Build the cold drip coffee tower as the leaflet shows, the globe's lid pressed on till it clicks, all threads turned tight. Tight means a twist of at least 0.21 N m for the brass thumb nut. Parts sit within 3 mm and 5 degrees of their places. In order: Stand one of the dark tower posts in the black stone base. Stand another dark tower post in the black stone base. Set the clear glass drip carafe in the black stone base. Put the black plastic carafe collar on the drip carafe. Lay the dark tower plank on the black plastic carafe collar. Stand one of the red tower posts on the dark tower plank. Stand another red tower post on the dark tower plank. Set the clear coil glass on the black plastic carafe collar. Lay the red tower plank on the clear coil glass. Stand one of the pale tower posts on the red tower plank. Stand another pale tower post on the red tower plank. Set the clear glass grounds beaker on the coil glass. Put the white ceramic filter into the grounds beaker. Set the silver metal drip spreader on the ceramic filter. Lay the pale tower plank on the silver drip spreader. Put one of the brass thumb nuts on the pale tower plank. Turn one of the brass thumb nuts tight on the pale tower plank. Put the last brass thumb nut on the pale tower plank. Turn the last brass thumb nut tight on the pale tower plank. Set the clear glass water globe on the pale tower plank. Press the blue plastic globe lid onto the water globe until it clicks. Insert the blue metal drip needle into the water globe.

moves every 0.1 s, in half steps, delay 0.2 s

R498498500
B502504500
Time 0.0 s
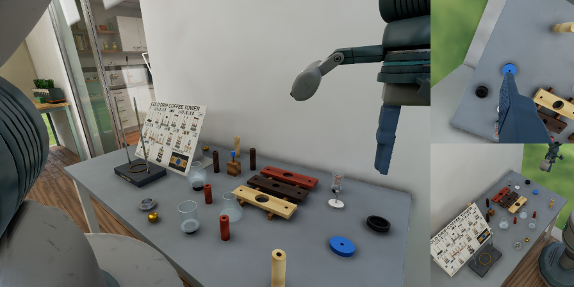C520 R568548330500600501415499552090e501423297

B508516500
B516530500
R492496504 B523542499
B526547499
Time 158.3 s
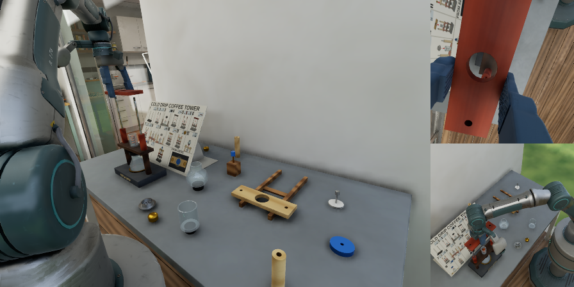C520 R402523457502600497432499426057e423457366

hold
R500500496
R500504494502500500500
R500506494
R500506496
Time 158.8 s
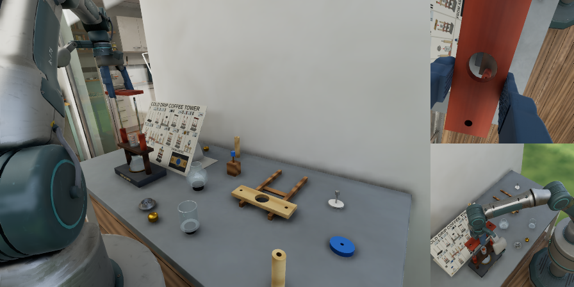C520 R402523457502600497432499426057e423457366

R500508498
R500510498
R500508496
R502506496
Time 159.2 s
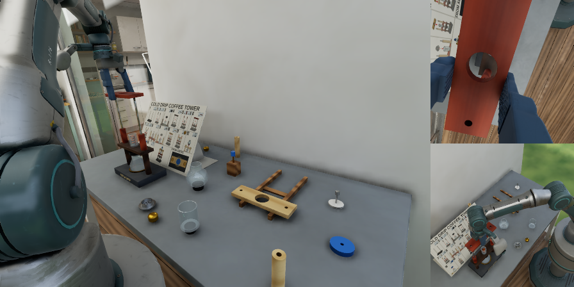C520 R402526456502600498432500426057e423457365

R502506496
R502508496
R500508496
R500508498
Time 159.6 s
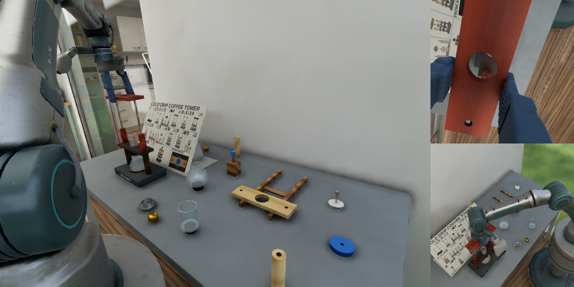C520 R402528456502600498432500426057e423457365

R500506498
R500496498500500500500
hold
R500492496
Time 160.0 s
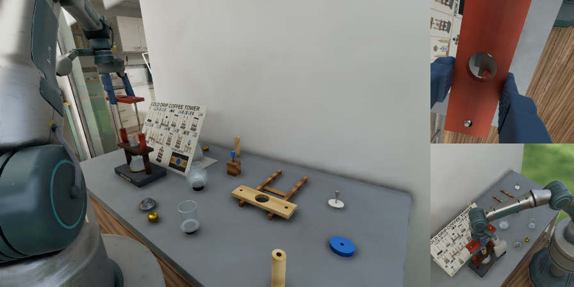C520 R402529456502600499432500427057e423456365

hold
R502496496
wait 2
R502494496498500500500
R502492496496500498500
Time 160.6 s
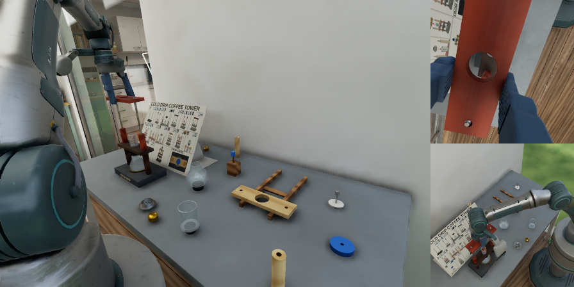C520 R402529456502600498432500427057e423456365

hold
R500498498
R502502498
R502506496
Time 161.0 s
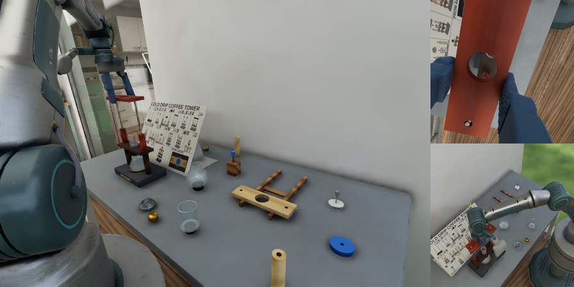C520 R402528456503600496432499427057e423457366

R502506496
hold
hold
R500512498
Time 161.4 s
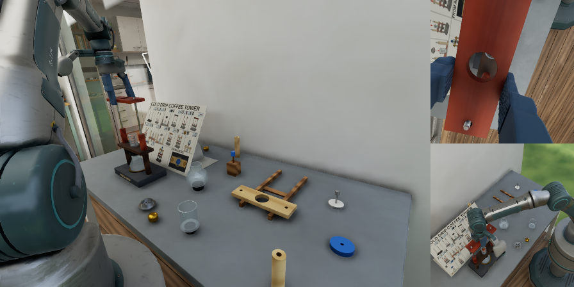C520 R402530456503600496432499427057e423457366

R500530496
R500550496
R502558496
R502566496
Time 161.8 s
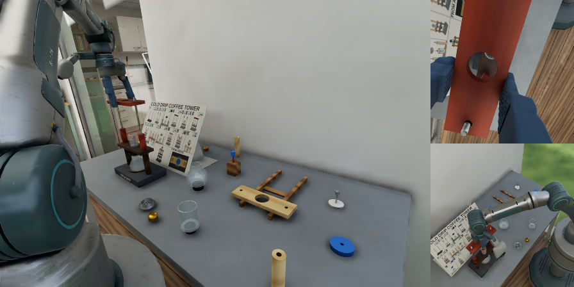C520 R402533456503600496432499427057e423458366

R502568496
R500566496
R500562496
R500548496
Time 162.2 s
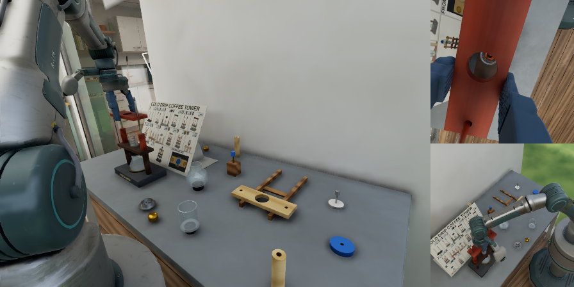C520 R402547456503600497432499427057e422459368

R502532496
R502518496
R500512496
hold
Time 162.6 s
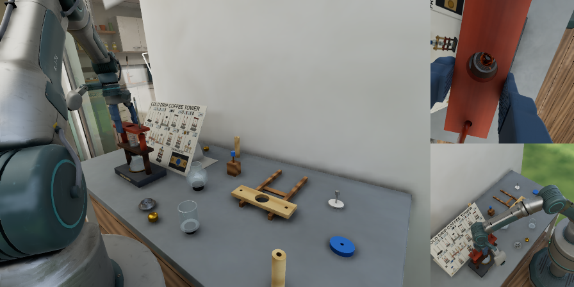C520 R402558456503600497432499427057e422462370

hold
hold
hold
R500496496500500502512
hold
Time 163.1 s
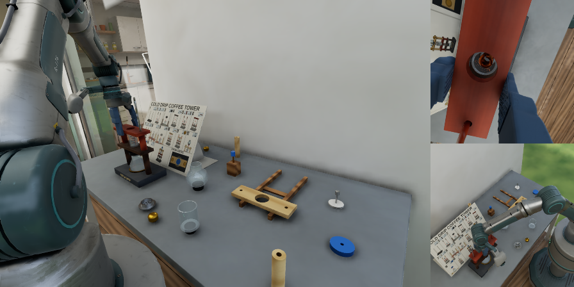C520 R402560456503600497432499427057e421462371

hold
hold
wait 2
R500478496
R498454494
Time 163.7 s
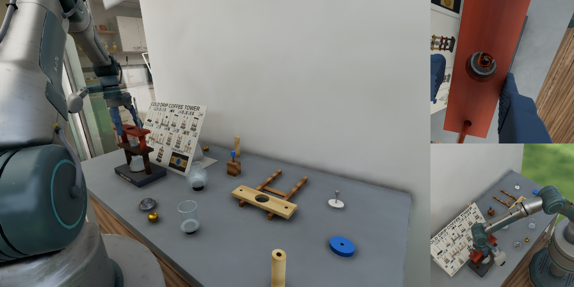C520 R402560456502600496432499427069e422462371

R498422494
R498404494
R500388498
R502386498
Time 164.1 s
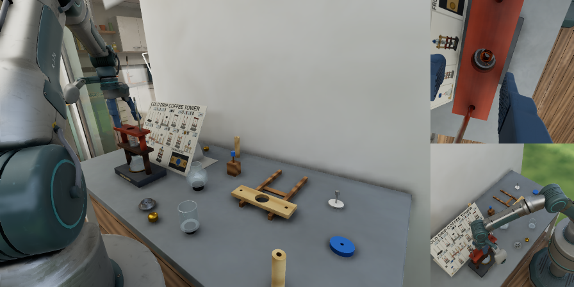C520 R402549456502600497432499427069e422460369

R506382498
R514384497502500500500
R534394500504502502500
R556410501506502504495
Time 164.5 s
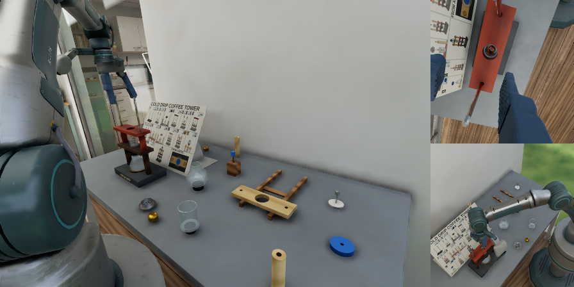C520 R402526456502600497432499427069e423457365

R582440502508502508500
R598472501511504509492
R608502502513504511500
R610522502515504511497
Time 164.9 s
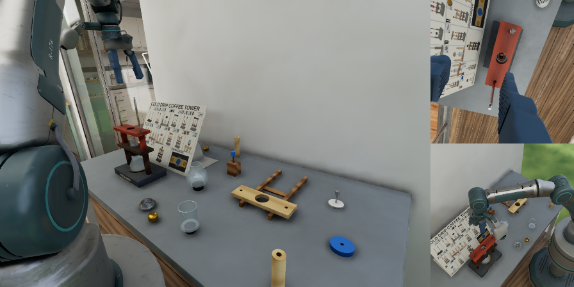C520 R415510456498600502431500428062e428453362

R608534502515504509500
R606538502513504509496
R606538502513504509500
R608540502513504509497
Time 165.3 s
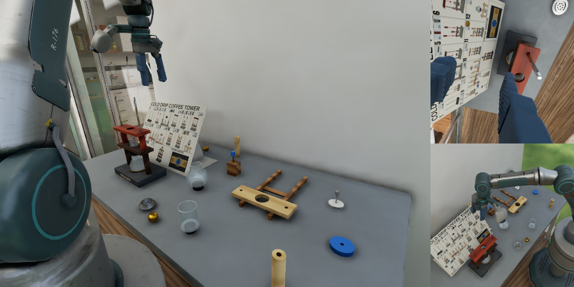C520 R437515458490599512429501430055e439448355

R608538500513504509500
R606538502513504511497
R606538506513504511500
R607540508513504511497
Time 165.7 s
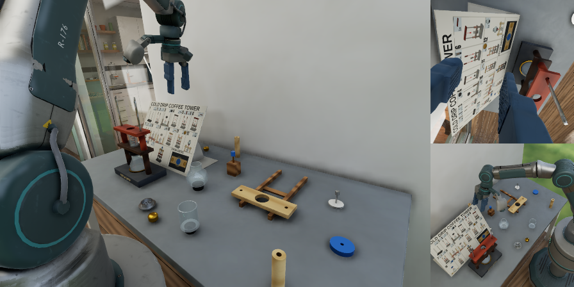C520 R460524459483596521427501432049e449447353

R605538515513504509500
R603538523513504509500
R600538535513504511500
R596538545513504511496
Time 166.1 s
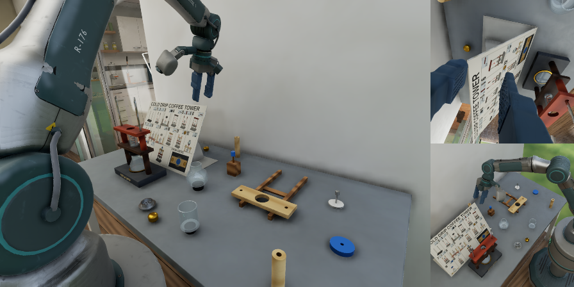C520 R482532462475592530425501434046e460451356

R587538560513504511500
R580538570513504509500
R568552571510504507500
R557566565510504507500
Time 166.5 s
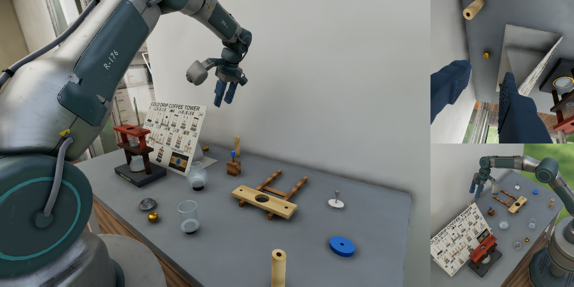C520 R501540473468587538424500435042e474463365

R543584552508502506500
R532596538508502504500
R517604525
R509600514504502502500
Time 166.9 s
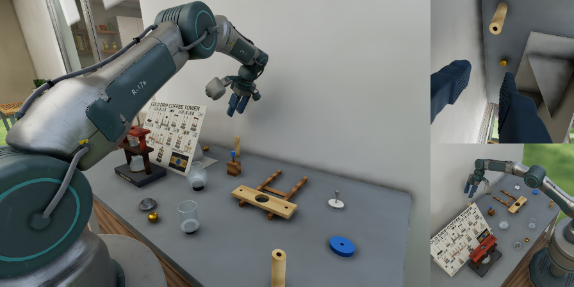C520 R513556485464583543423500436042e485484376

R502578506
R500552500
R498524498
hold
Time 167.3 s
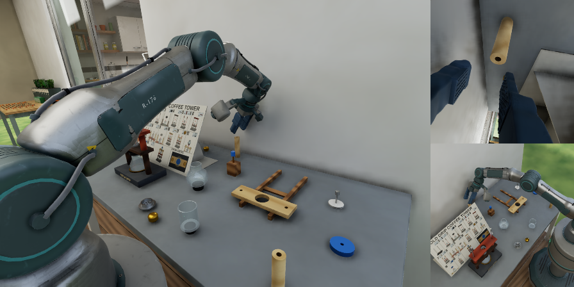C520 R515575488464582545422500437042e489496381

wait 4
R498498498
hold
hold
hold
R496510496
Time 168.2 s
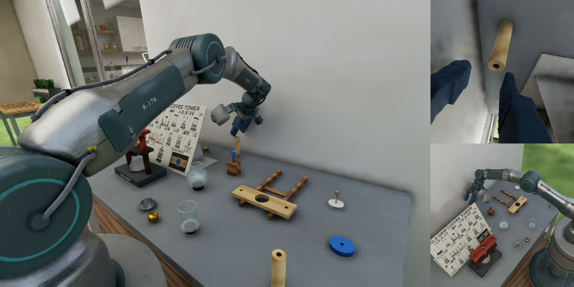C520 R515577488464582545422500437042e489498381

R496522496
R496536496
R498542498
R500540498
R500532498
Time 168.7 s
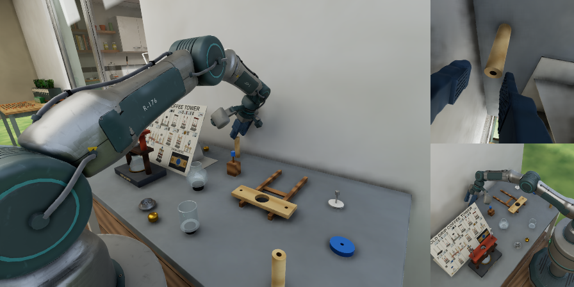C520 R514581488464582545422500437042e489499382

R500524498
R500516500
R500506500
hold
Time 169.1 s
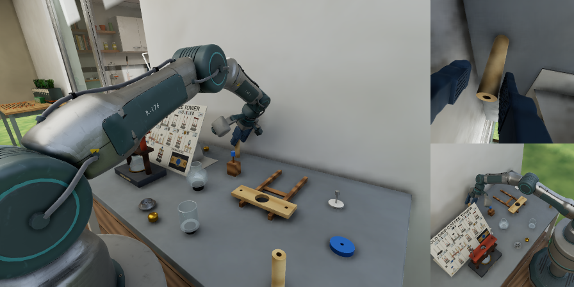C520 R514589488464582545422500437042e490503383

hold
R500496498500500500474
hold
hold
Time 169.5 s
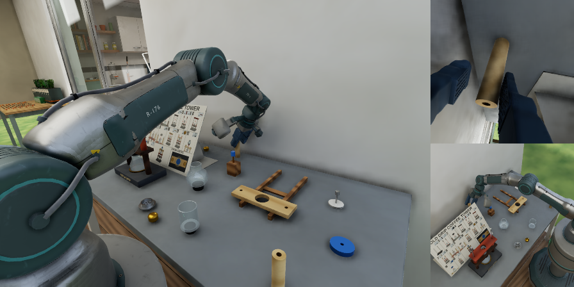C520 R515590489464582545422500437042e490504383

hold
hold
R498498496500500500492
R498496496
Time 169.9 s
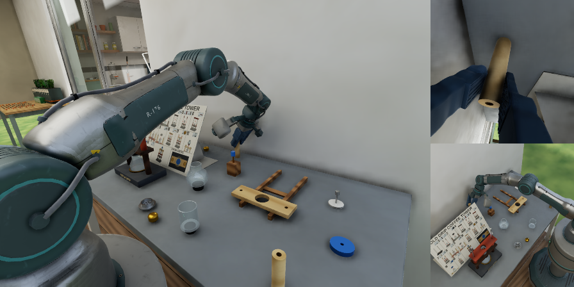C520 R515590489464582545422500437021e490505383

R498486498
R500472498
R500456498500500500504
R498450496
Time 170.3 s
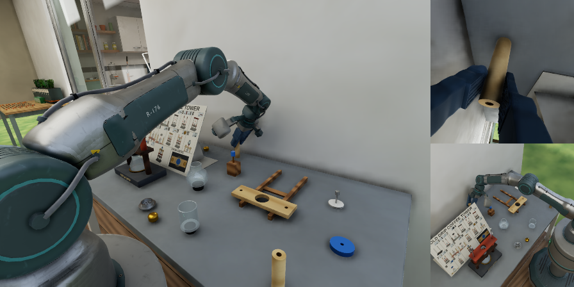C520 R515590489464582545422500437021e490504383

R498454498
R498466498
hold
hold
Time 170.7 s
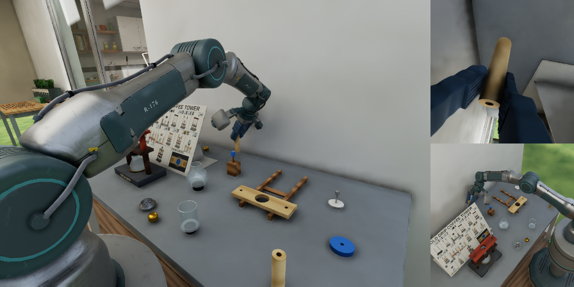C520 R515581488464582545422500437021e489500382

hold
R500496498
hold
hold
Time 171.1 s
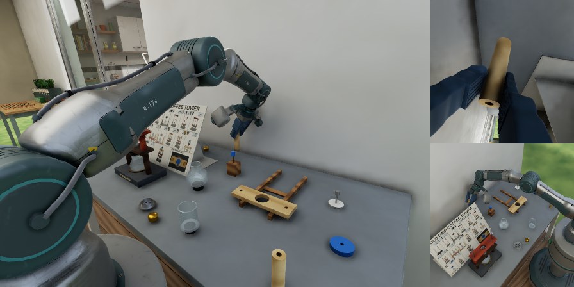C520 R515579489464582545422500437021e489499382

hold
R487490483
R476480467500502500500
R465468450
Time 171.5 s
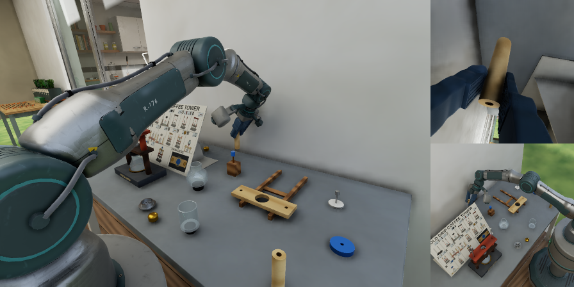C520 R515579488464582545422500437021e489499382

R459464436498504498500
R452460426
R446454419498504500500
R443452415498504500500
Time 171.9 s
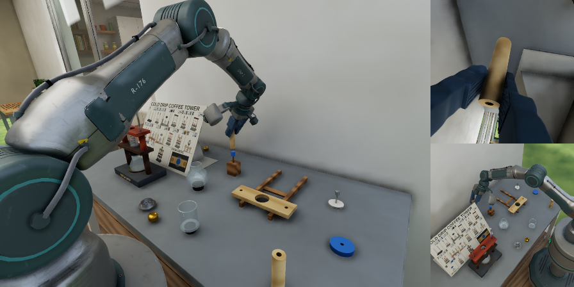C520 R508573478466582546420501440021e485483376

R439450413498504500500
R434448417498504500500
R428444426498504500500
R421440438498506500500
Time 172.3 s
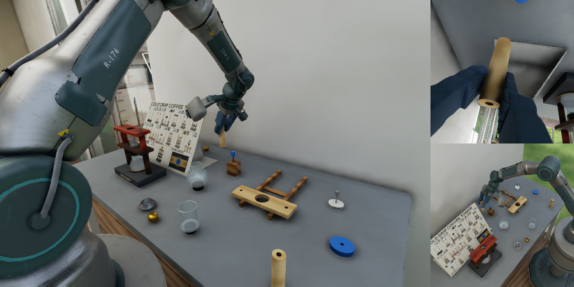C520 R496564461468582547418501443021e476462363

R415438450498506502500
R410434467498506502500
R409434483500506500500
R406434499500506500500
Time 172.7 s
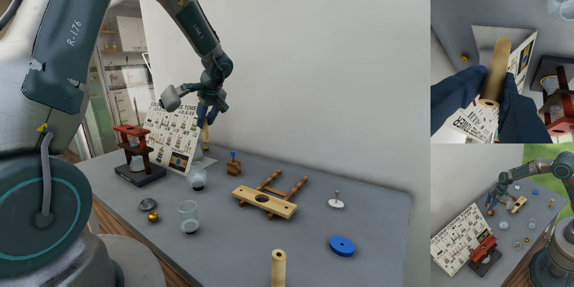C520 R480552449470582548415500447021e464448348

R404434511500506500500
R405434523500506500500
R407436529500508500500
R407436531500508502500
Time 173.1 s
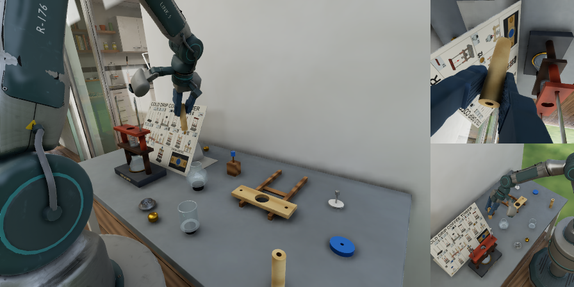C520 R460539450473583549413501451021e452441339

R407436531502506502500
R407436531502506502500
R409436531502506502500
R407436531502506502500
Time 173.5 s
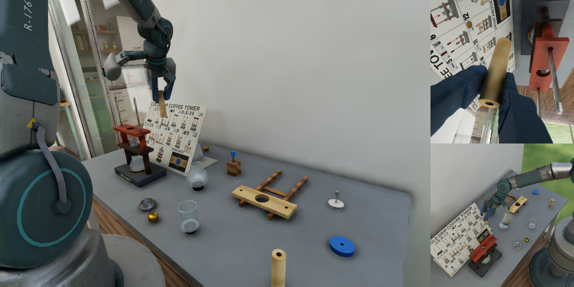C520 R441526456476583550410501456021e444439336

R409436531502506500500
R407436531502506500500
R407438529502506502500
R409442529502508502500
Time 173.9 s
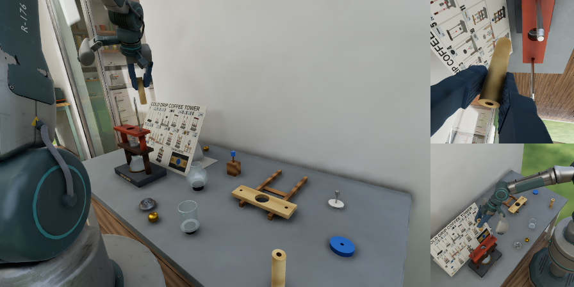C520 R422514463478583551408501460021e438439336

R409444531502508502500
R413454529502506502500
R421470524502504502500
R445492517
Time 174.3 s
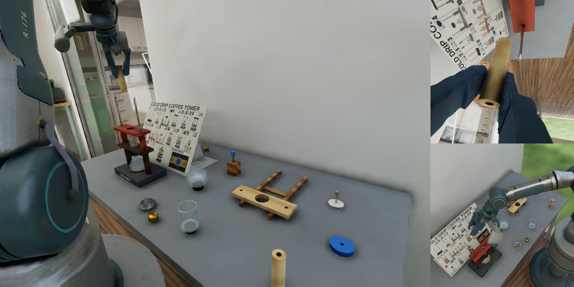C520 R403503470481583553406501465021e432441341

R468506508502502500500
R488508501
hold
R502498496
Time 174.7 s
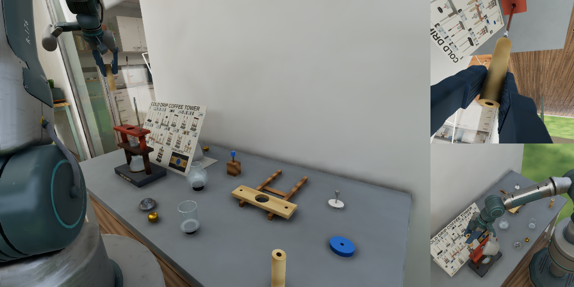C520 R392502473482582554405501468021e427443346

hold
hold
hold
hold
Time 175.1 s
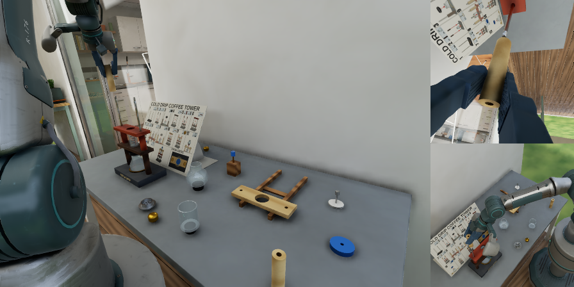C520 R392502473482582554405501467021e427443346

R504496496
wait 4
R502500500498500502500
R504504502
R504506502
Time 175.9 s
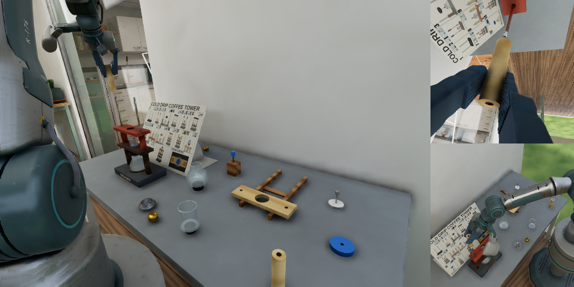C520 R392502473482582554405501468021e427443345

R502506500500500502500
R500508496
R502508496
R500508496
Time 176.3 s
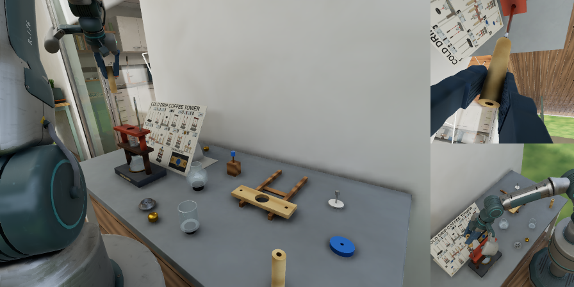C520 R393504474481583553405499467021e427444347

R500506498
R500508498
R502508496
R502508496
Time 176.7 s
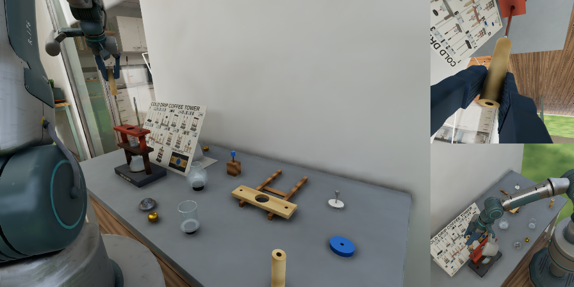C520 R393506474481583553405499468021e427444347

R502508496
R500508498
R500508498
R500506496
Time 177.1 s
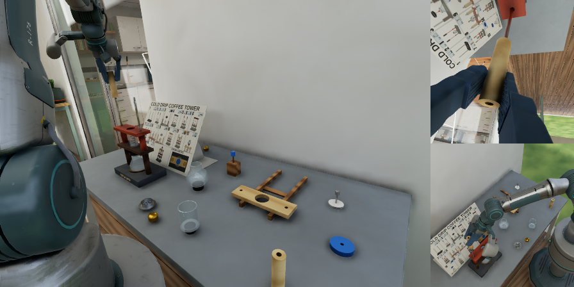C520 R393509474481583553405499468021e427444347

R502508496
R502504496
hold
R500498496
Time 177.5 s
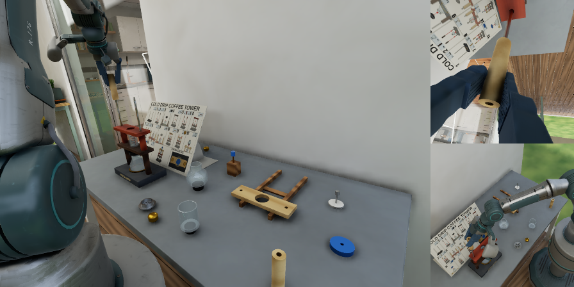C520 R393511474481583553405499468021e427444347

hold
hold
R500514498
R502536498
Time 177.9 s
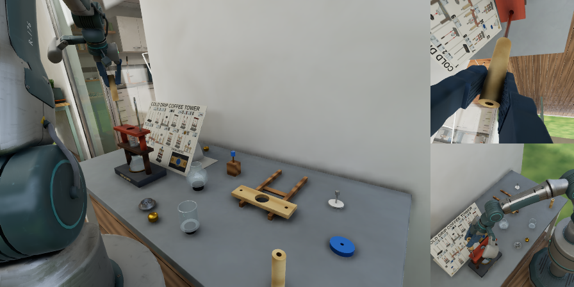C520 R393512474481583553405499468021e427444347

R502560496
R502570496
R500574496
R500572496
